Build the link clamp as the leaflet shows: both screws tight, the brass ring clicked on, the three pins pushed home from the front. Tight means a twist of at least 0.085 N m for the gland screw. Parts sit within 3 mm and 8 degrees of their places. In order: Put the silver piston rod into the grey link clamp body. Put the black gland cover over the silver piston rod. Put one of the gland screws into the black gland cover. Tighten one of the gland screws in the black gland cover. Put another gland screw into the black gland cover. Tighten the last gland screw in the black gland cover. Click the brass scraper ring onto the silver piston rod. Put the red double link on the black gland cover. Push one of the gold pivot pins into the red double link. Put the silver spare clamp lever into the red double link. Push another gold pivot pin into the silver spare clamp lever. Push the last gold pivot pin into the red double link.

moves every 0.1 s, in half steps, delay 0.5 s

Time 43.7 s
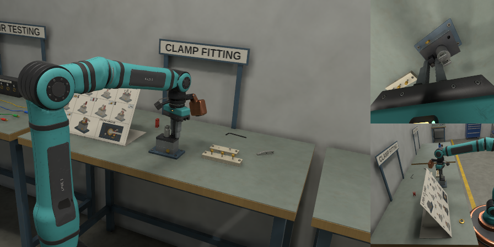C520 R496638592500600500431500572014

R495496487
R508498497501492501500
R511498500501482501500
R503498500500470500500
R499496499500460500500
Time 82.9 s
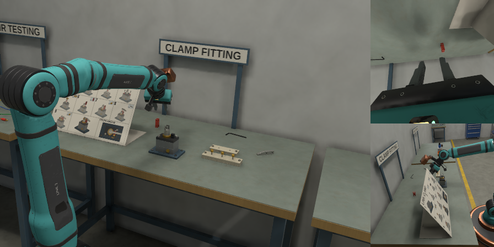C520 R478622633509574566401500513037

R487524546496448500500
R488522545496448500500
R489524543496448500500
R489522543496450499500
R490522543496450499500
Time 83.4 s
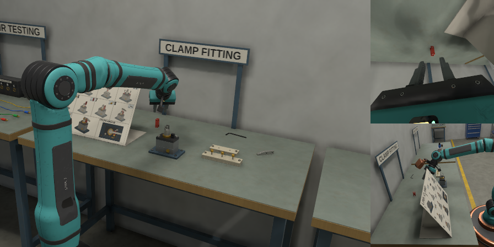C520 R476627642486576563402500478037

R489522543496450499500
R490524543497448497500
R491524543497448496500
R492522542497448498500
R492522541497450498500
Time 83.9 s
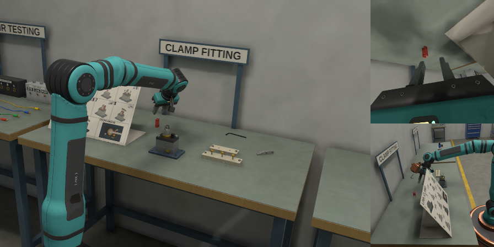C520 R473633653465579551418500442037

R492522540498450499500
R492520537499454499500
R494518532499458498500
R495514526499468498500
R496510519499476498500
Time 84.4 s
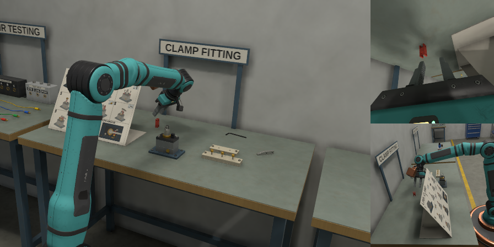C520 R472638661451581533444500417037

R497506511499484498500
hold
hold
hold
hold
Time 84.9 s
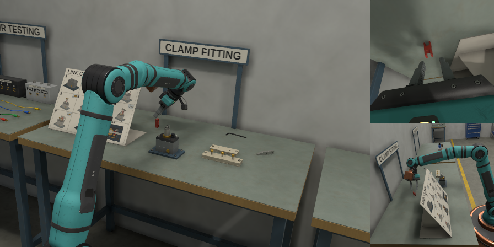C520 R471642668445582519468500405037

R497512499500502500500
R497524499500504500500
R497534499
R497534499500504500500
R499528498
R499520498
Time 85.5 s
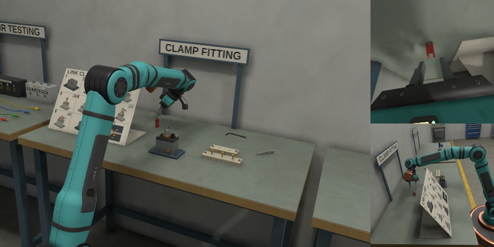C520 R471642669445582516472500404037

R499512498
hold
hold
R499498498500500500463
hold
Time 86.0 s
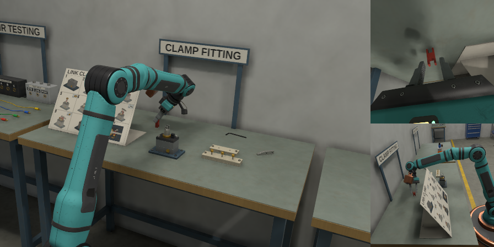C520 R471649669445582517469500405037

hold
hold
R499494498
R499482498
R499470498
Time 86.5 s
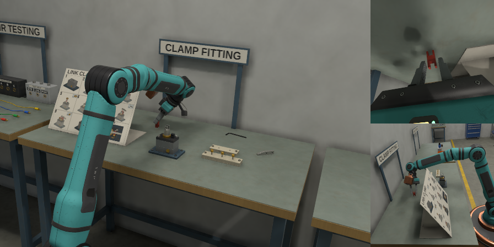C520 R471650669445582517469500405021

R499462498
R499464498
R499474498
hold
hold
hold
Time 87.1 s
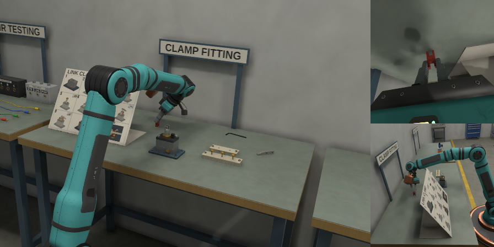C520 R471648669445582517469500405019

hold
R512492489502508499500
R526490477502518499500
R545484461504532498500
R558480449503542498500
R570478443503548498500
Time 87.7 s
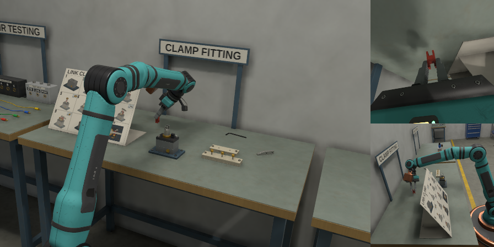C520 R471644669445582517469500405019

R572478439503550498500
R571480439503552497500
R566480441504552496500
R560480444502552494500
R554480445502552494500
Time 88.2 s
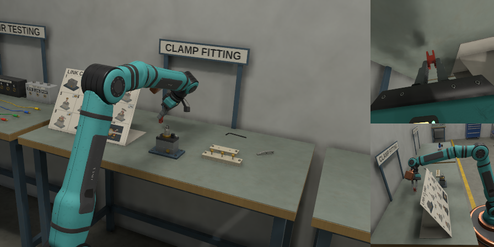C520 R478642663450582528453501412019

R548482448502552494500
R544482449502554496500
R538482451502552496500
R533482452501552496500
R527484456502552494500
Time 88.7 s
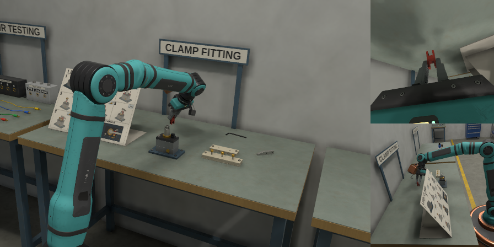C520 R492638652464582545425504433019

R524484456501552494500
R520486458501552494500
R515486459500552494500
R512486460500552494500
R507486461500552496500
